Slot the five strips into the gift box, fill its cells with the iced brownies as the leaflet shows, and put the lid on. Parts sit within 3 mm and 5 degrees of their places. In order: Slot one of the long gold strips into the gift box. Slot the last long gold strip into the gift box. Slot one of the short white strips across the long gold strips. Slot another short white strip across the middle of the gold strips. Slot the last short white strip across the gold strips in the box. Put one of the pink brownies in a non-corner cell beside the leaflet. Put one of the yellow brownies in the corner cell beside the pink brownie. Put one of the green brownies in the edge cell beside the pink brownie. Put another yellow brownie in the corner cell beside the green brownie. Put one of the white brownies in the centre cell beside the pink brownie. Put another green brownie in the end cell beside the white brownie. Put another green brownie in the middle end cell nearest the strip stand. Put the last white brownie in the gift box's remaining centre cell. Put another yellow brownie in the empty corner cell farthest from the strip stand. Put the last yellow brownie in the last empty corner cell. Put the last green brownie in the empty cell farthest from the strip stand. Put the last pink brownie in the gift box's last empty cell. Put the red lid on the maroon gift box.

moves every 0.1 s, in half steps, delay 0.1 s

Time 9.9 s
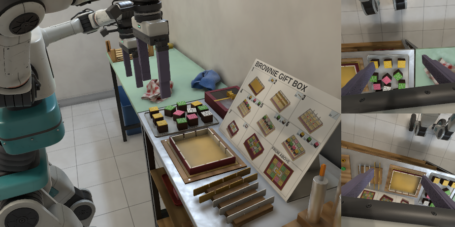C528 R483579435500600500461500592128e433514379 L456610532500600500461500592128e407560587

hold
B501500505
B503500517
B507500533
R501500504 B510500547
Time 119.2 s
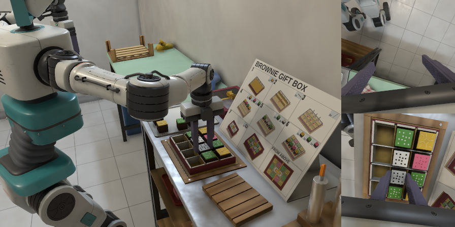C528 R515649462500600500595500531039e482568396 L377600590500600500428500570128e307558603

hold
R499474502
R494452507
R476458532
R455476559500502500504
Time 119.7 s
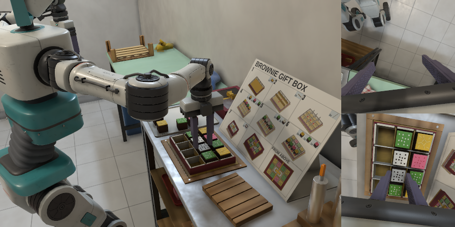C528 R515643462500600500595500531039e481567396 L377600590500600500428500570128e307558603

R444494575
R441504578500502500507e541502552
R440506580e542500561
R442504581e540500568
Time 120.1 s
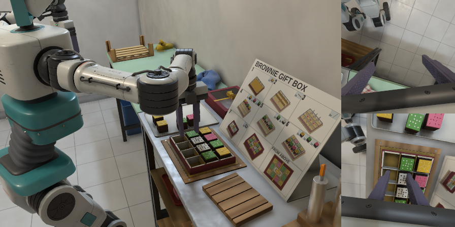C528 R502641480500600500596500529046e490568408 L377600590500600500428500570128e307558603

R441504578
R439502578500502500500
R441502576
R447502572
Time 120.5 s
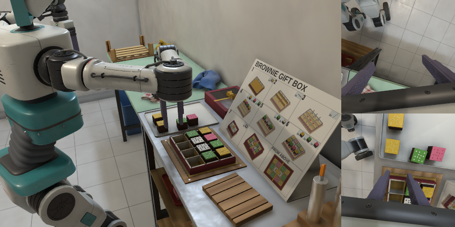C528 R490642495501600500596500528046e496569421 L377600590500600500428500570128e307558603

R460502555
R472502537
R486500519
hold
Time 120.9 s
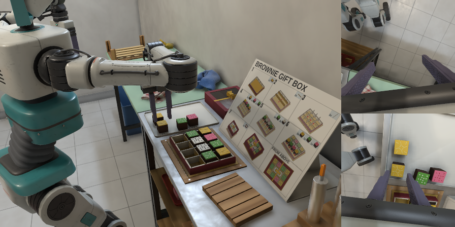C528 R480642508501600499596500528046e500570436 L377600590500600500428500570128e307558603

hold
R500500500
hold
R499508502
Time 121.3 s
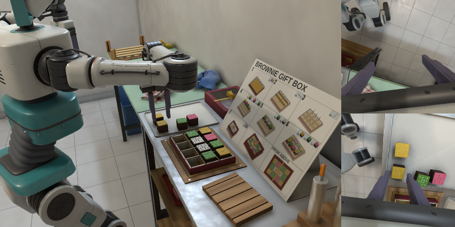C528 R480642508500600500596500528046e500570436 L377600590500600500428500570128e307558603

R499524502
R500532500499500502497
R501530498
R500522500
